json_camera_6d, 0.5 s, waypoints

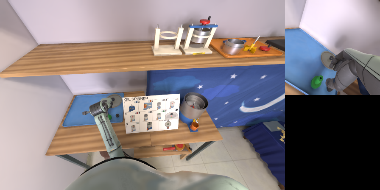R -280 117 847, -1 59 80, -8 -80 59, 38, tips 19 27 149, 30 85 150, 8 85 150, -13 48 79. Base. Head -30 47. Camera 1628, 0 -68 -73
{"arm": {"position": [-0.280, 0.117, 0.847], "rotation": [-0.996, 0.061, -0.057, -0.083, -0.803, 0.591], "gripper": 0.038, "thumb": [0.019, 0.027, 0.149], "index": [0.030, 0.085, 0.150], "middle": [0.008, 0.085, 0.150], "ring": [-0.013, 0.048, 0.079]}, "base": [0.000, 0.000, 0.000], "head": [-0.527, 0.823]}

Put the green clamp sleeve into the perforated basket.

{"arm": {"position": [-0.294, 0.155, 0.884], "rotation": [-0.995, 0.071, -0.065, -0.096, -0.777, 0.622], "gripper": 0.038, "thumb": [0.019, 0.028, 0.149], "index": [0.030, 0.086, 0.150], "middle": [0.008, 0.085, 0.150], "ring": [-0.013, 0.048, 0.080]}, "base": [0.000, 0.000, 0.000], "head": [-0.527, 0.823]}
